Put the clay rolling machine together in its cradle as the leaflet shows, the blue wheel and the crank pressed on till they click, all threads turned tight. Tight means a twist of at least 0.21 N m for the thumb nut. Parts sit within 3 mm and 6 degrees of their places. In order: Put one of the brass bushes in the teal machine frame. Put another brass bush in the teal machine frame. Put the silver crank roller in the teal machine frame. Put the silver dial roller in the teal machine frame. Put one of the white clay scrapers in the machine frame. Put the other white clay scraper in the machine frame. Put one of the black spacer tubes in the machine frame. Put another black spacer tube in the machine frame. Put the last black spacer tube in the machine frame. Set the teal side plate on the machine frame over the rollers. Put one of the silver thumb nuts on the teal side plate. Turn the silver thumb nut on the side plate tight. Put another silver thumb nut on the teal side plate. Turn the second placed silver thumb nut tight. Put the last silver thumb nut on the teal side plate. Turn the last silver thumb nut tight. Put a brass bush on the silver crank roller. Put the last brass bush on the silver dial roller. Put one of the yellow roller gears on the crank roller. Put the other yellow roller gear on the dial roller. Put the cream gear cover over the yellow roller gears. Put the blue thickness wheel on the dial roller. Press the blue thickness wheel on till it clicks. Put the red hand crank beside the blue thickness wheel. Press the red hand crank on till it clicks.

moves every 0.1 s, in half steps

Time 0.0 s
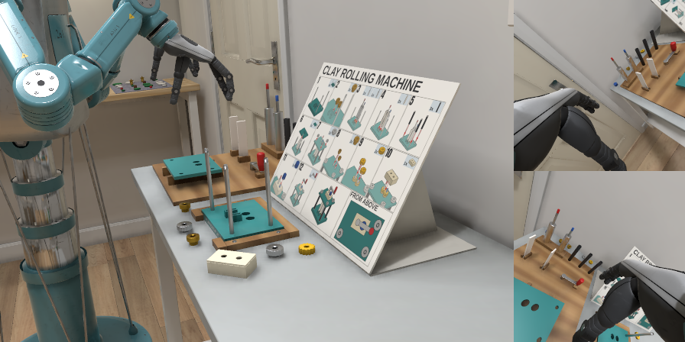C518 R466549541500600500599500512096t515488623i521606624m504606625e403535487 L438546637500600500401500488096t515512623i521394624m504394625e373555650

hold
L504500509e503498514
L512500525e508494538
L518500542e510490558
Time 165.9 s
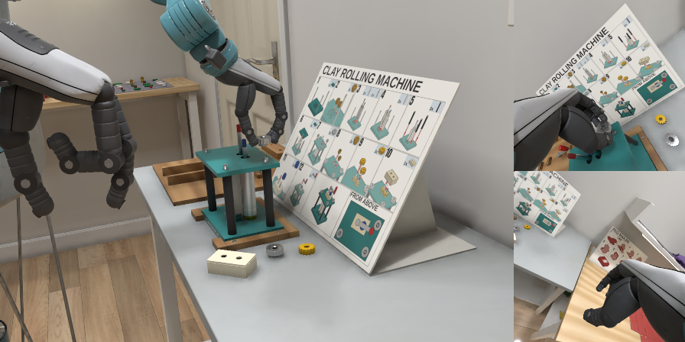C518 R461536347500600500600500506024t515519625i515574625m506543574e375504311 L498557472500600500413500452020t516471624i524436625m506436625e459489528

Lt500486496m500507498
hold
hold
hold
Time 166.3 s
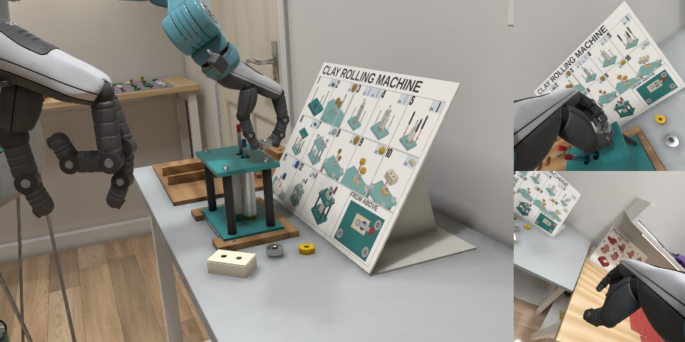C518 R461536347500600500600500506024t515519625i515574625m506543574e375504311 L498558472500600500413500451020t515471624i524436625m506435625e459490528

hold
L501504502
L501508502
L501512502
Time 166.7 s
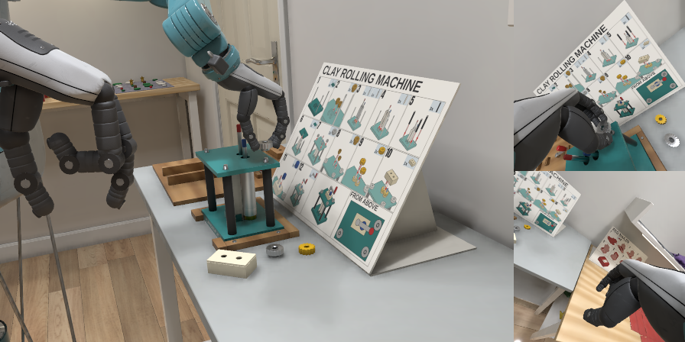C518 R461536347500600500600500506024t515519625i515574625m506543574e375504311 L498559472500600500413500451020t515471624i524436625m506435625e459490528

L500512500
L500510500
L500510500
L500508500
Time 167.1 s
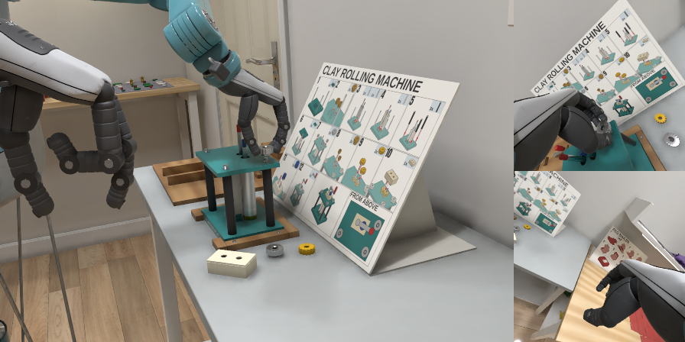C518 R461536347500600500600500506024t515519625i515574625m506543574e375504311 L498561472500600500413500451020t515471624i524436625m506435625e459491528

L500506500
L500506500
hold
L500502500
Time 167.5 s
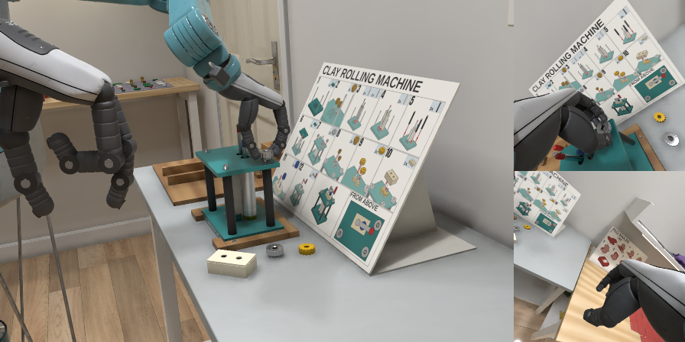C518 R461536347500600500600500506024t515519625i515574625m506543574e375504311 L498563472499600500413500451020t515471624i524436625m506436625e459492528

hold
hold
L500500500500508500500t503484496i498509497m500507497
L500500500500522500500t503483495
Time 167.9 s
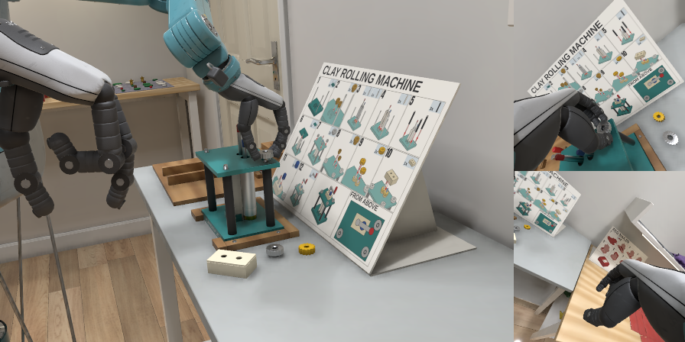C518 R461536347500600500600500506024t515519625i515574625m506543574e375504311 L498563472500600500411500455020t516471624i524436625m506436625e459492528

L500500500500556500500e484482543
L498500501500590500500
L498500501498606501500e460474575
L498502501498606501500
